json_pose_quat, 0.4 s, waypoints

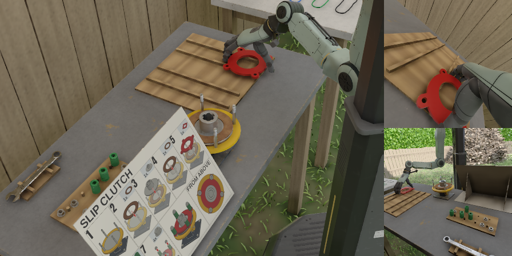R 490 252 22, 2 3 -100, 54 84 3, 115, tips 19 -29 138, 27 141 139, 6 140 140, -16 142 135. Base. Camera -979 540 1149, 72 -3 -69, -11 -99 -6
{"arm": {"position": [0.490, 0.252, 0.022], "rotation": [0.004, 0.282, 0.959, 0.017], "gripper": 0.115, "thumb": [0.019, -0.029, 0.138], "index": [0.027, 0.141, 0.139], "middle": [0.006, 0.140, 0.140], "ring": [-0.016, 0.142, 0.135]}, "base": [0.000, 0.000, 0.000]}

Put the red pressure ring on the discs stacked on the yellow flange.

{"arm": {"position": [0.493, 0.257, 0.018], "rotation": [0.011, 0.278, 0.960, 0.029], "thumb": [0.019, -0.023, 0.142], "index": [0.027, 0.133, 0.144], "middle": [0.006, 0.134, 0.144], "ring": [-0.016, 0.136, 0.140]}}
